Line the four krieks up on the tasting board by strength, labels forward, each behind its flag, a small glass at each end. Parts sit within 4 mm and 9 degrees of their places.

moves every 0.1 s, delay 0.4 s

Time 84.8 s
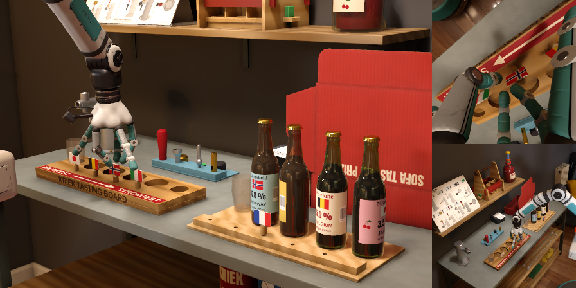C514 R433605632503600506564494576020t500482646i608465634m511515646r489515646l388464630e403477554

Rt500470493
hold
hold
R511497494501500500500t500501499i499500499m500500499r500501499l501500500
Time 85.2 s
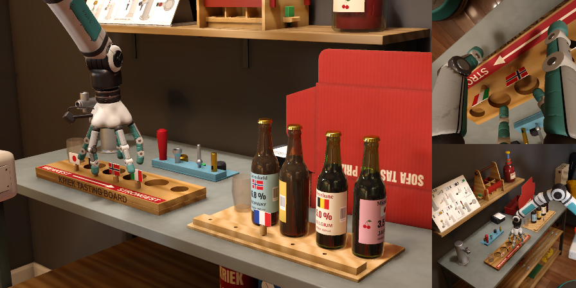C514 R433605632503600506564494576125t500429653i590471646m541556652r459556653l409470645e403477554

R523494488503501499500t500505500i496501500m498497500r502497500l504501500
R534490482508504496500t500509500i493502500m496494500r504494500l507502500
R541489479511506493500t500510500i491503500m494492500r506492500l509503500
R544488477512508493500t500510500i490503500m494491500r506492500l510503500
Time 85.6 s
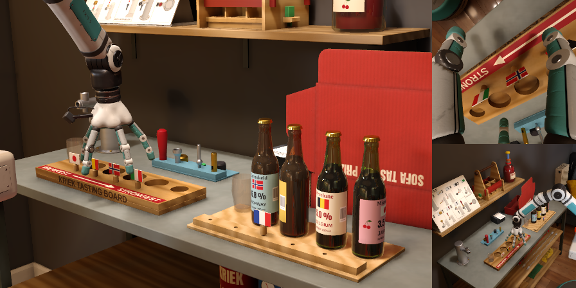C514 R434604632503600506564494576158t500409647i586472647m553573647r447573647l414473647e403477554

R545489477511509493500t500508499i490503499m494492499r506492499l510503499
R547489477508510495500t500506499i490503499m494492499r506492499l511503499
R547490477504511497500t500505500i490503500m494492500r506492500l510503500
R548491478502511499500t500506500i490503500m493491500r506492500l510503500
